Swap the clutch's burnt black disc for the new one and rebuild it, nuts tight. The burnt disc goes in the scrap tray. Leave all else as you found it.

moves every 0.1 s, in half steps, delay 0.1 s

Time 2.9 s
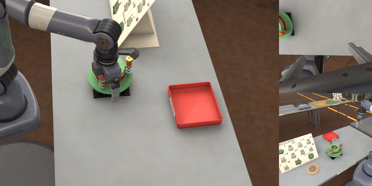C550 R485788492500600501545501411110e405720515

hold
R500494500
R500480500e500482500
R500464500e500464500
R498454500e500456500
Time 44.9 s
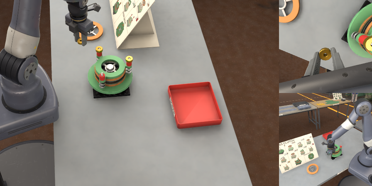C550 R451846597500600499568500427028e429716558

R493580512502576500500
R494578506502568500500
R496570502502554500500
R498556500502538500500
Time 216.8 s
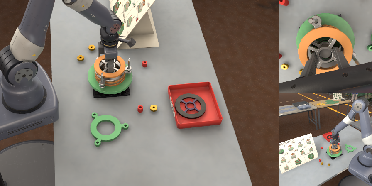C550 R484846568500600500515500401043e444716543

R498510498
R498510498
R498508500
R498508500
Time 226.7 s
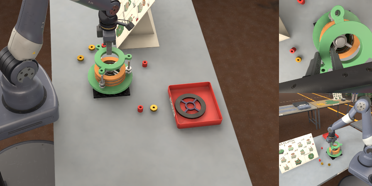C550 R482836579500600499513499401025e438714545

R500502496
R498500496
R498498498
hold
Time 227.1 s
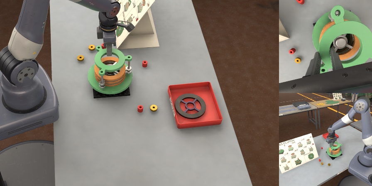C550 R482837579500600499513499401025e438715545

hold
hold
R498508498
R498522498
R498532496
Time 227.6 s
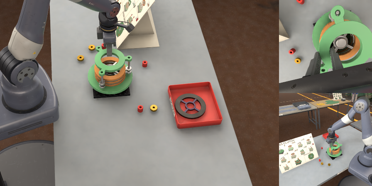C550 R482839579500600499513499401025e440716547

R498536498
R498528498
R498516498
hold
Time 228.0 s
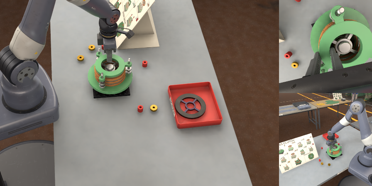C550 R482847579500600499513499401025e444719550

hold
R498494498500500500500
hold
hold
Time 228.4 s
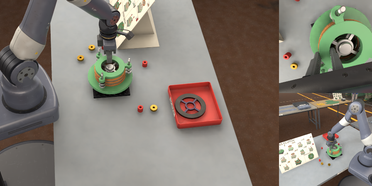C550 R482847579500600499513499401025e444719550

R498500498502500500510
hold
hold
hold
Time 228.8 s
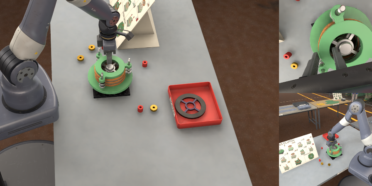C550 R482847579500600500513500401035e444719550

R500496498
R500486498
R500472498
R498448498
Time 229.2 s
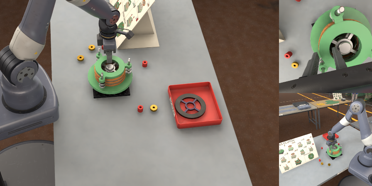C550 R482844579500600500513500401035e443717548

R500424496
R502406494
R507402488
R517412473498500500500
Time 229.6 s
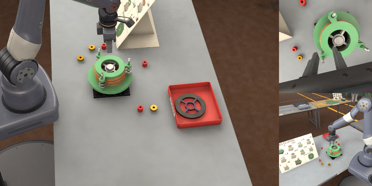C550 R482825578500600500513500401035e432711539

R528432460
R537464448
R543494438
R550520429500498500500
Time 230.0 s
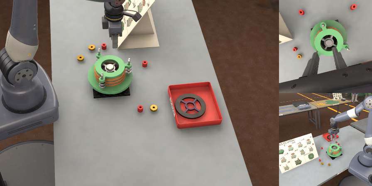C550 R490816567500600500513500401035e430709533

R556540425
R556554423
R552560427
R550566427498498500500
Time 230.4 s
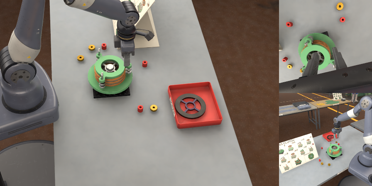C550 R502827551500600501514501401035e442713532

R548570431
R545578436
R541580442
R532582454
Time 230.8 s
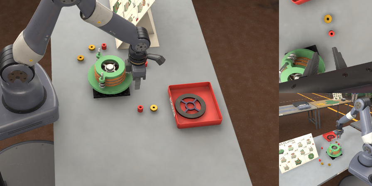C550 R512844537499600500515500401035e458721529

R520574471
R509556485
R504536494
R500514498
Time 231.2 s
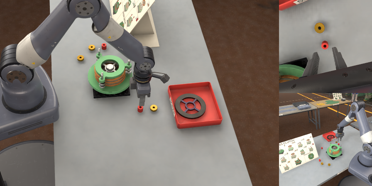C550 R515856533500600500515500401035e467728527

hold
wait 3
R498500500
R498500502
hold
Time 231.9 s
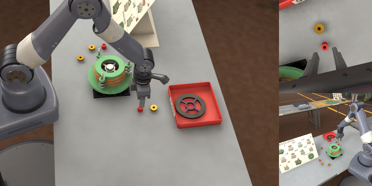C550 R515857533500600500514500401035e468729528

hold
hold
R500508500
R500520500
R500534500500498500500
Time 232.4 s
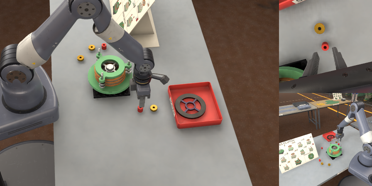C550 R515858534500600500515500401035e469730528

R500542500
R500540500
R500532500
R498522500
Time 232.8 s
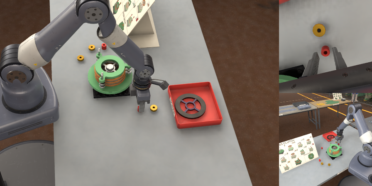C550 R515867534500600499515500401035e475736529

R500510500
R498504498
hold
hold
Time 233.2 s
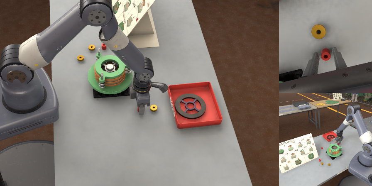C550 R515869534500600499515500401035e475737529

R500498500502500500465
hold
hold
hold
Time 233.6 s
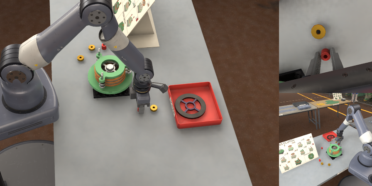C550 R516869534500600500515500401022e475737528

R498496500
R498484500
R498470500
R498464498
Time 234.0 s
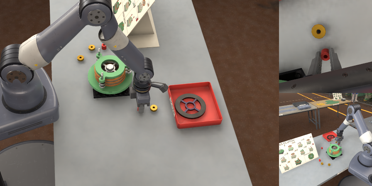C550 R516867534500600500515500401021e473734528

R500464498
R498478500
R498492500
hold
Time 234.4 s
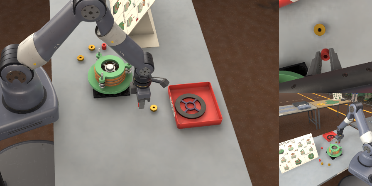C550 R515861534500600500515500401021e471731528

hold
R500486500
R498470500
R490444503
R480424505
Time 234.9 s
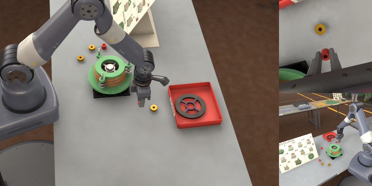C550 R515857534500600500515500401021e466727528

R469414512
R455414518
R437426525
R424436532
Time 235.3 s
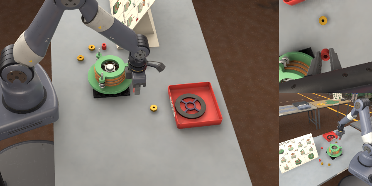C550 R507839537500600500515500401021e449716528

R414450535
R406460537
R410474537
R420488534
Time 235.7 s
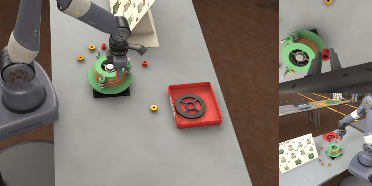C550 R488828545501600500515500401021e430709528

R441506525
R463520514
R482522507500500500500
R494516502
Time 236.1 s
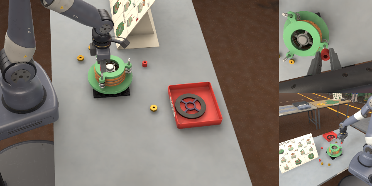C550 R477830550500600500515500401021e426708529

hold
R500502498
hold
hold
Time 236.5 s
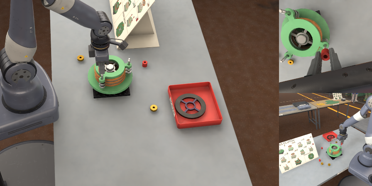C550 R476832550500600500515500401021e427708529

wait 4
R502500498
hold
R500500500
hold
R500502500
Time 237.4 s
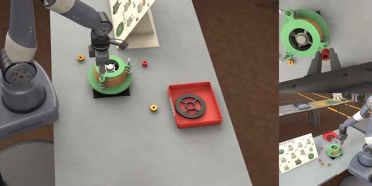C550 R476832550500600500515500401021e427708529

R500506500
R500510500
R500510500
R500510498
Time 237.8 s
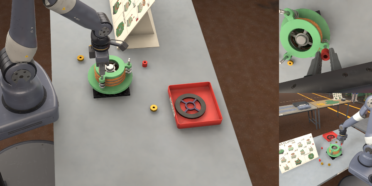C550 R477834550500600500515500401021e429709530

R498510498
R500510498
R498512498
R498510500
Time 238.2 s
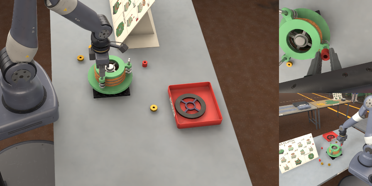C550 R477836550501600500515500401021e431709531

R498510500
R498510498
R498510498
R498512500
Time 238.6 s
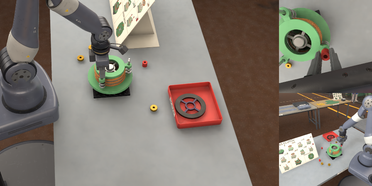C550 R477838550501600500515500401021e433710531

R498512500
R498512498
R498510498
R498510500
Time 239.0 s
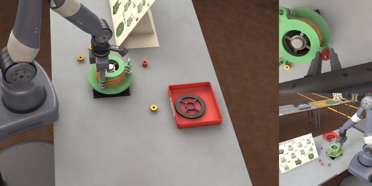C550 R477841550501600500515500401021e435711533

R498510500
R498508498
R498504498
hold
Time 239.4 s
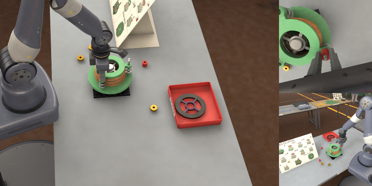C550 R477843550501600500515500401021e437711533

hold
R498500500500500500514
hold
hold
hold
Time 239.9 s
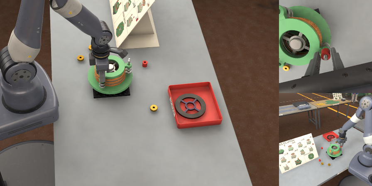C550 R476843550500600500515500401035e437711533

R500492498
R500482498
R500464498
R500442500
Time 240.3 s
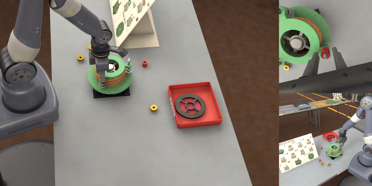C550 R476840550500600500515500401035e433710532

R501432510
R499436526
R499452548
R498470576
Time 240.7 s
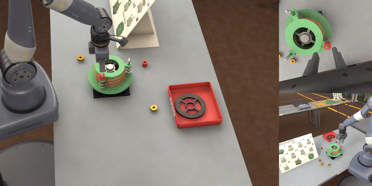C550 R476825556501600500515500401035e423707529

R497488596
R497502602
R496512604
R495520602
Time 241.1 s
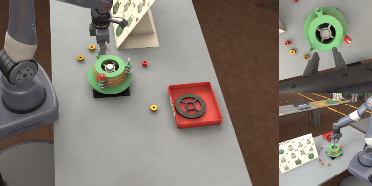C550 R476824575501600499516499401035e428710538

R497526600
R497532598
R497540596
R499548590
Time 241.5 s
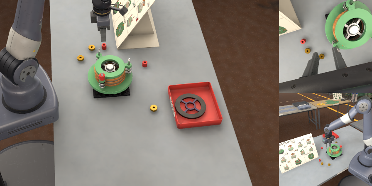C550 R475830597500600499515499401035e435716553

R498560582
R498572572
R499576554
R500574534
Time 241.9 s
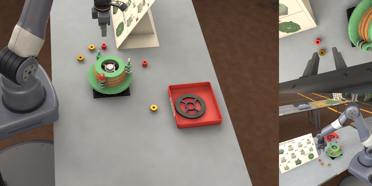C550 R474844615500600499516499401035e441727568

R499564516
R500544506
R500522500502500500500
hold
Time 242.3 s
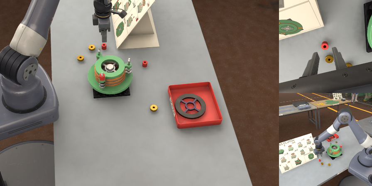C550 R475856619500600499515499401035e444733574

R500500496
hold
hold
hold
hold
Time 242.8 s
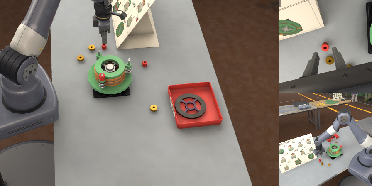C550 R475857618500600500515500401035e444733574

hold
R500498496
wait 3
R498506500
R498518500
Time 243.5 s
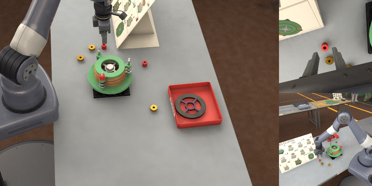C550 R474858618500600500515500401035e445733575

R500534500502500500500
R500542498
R500542498
R498532498
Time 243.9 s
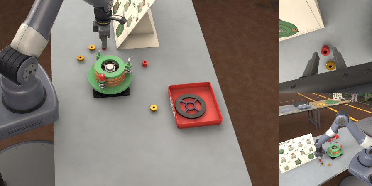C550 R475866619500600500515500401035e447738578

R498520498
R500510496
R500504498
hold
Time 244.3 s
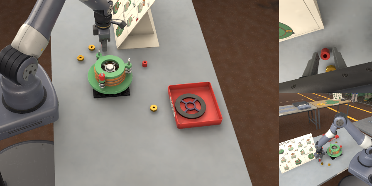C550 R474869618500600500515500401035e448740580

hold
R500498498500500500465
hold
hold
hold
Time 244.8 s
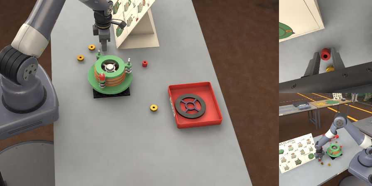C550 R474869619500600500515500401022e448740580

hold
hold
R500496496
R500482496
R500468498
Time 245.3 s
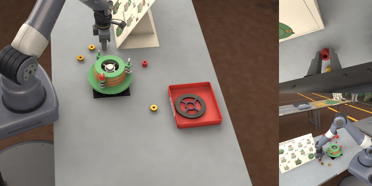C550 R474869618500600500515500401021e448739579

R500462498
R498466498
R500478498
hold
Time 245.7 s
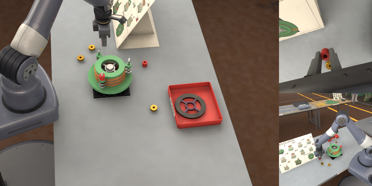C550 R474861618500600500515500401021e446735576

hold
hold
R500488498
R500474496
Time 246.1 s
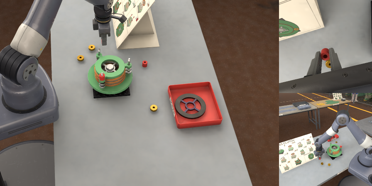C550 R474861618500600500515500401021e445735576

R497454488
R497438478
R496426464
R495424448
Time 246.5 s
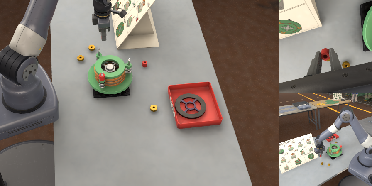C550 R474848614500600501515500401021e441726568

R494428434
R494434422
R494442416
R494448416
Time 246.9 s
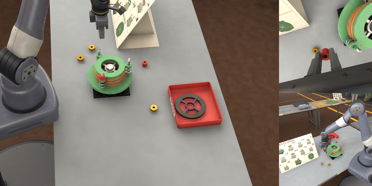C550 R473834598500600501515501401021e434715552

R494462422
R494480434
R495500452
R496514468
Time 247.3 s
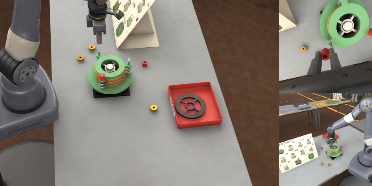C550 R471829584500600501515501401021e429711542

R499516484
R500512494
R500506498
hold
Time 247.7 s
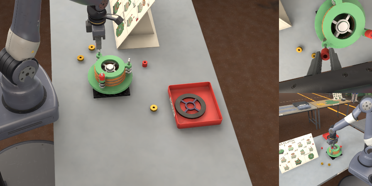C550 R471832582500600500515500401021e430711542

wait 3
R500502500
R500506500
R500510500
R500512498
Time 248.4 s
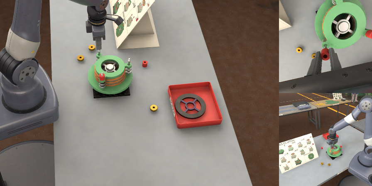C550 R471833583500600500515500401021e431712543

R500510498
R500510498
R500510498
R498512498
